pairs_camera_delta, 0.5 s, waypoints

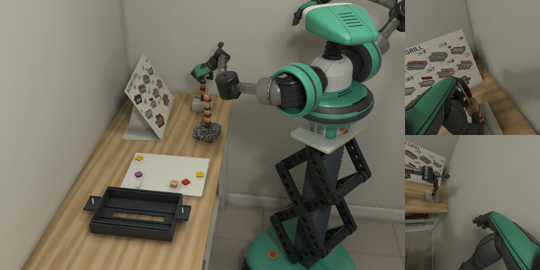R 467 -496 1992, 0 83 56, -66 -42 63, 96, tips 15 -12 123, 21 106 124, 4 106 125, -13 107 122, -28 104 102. L 2 -284 2236, 5 56 83, 99 9 -13, 21, tips 18 -22 107, 18 -71 108, 6 -45 63, -10 -42 56, -22 -42 51. Base. Camera 1182, -1 -83 -56

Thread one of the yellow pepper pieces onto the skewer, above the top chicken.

R: position x=+0 y=+0 z=+0 | L: position x=-7 y=+3 z=-42 rotation rx=+0.0 ry=-0.2 rz=-0.6 grip=-1 thumb thumb_x=+0 thumb_y=-1 thumb_z=+0 index index_x=-1 index_y=-1 index_z=+0 middle middle_x=+0 middle_y=+1 middle_z=+10 ring ring_x=+0 ring_y=+2 ring_z=+8 little little_x=+0 little_y=+2 little_z=+6
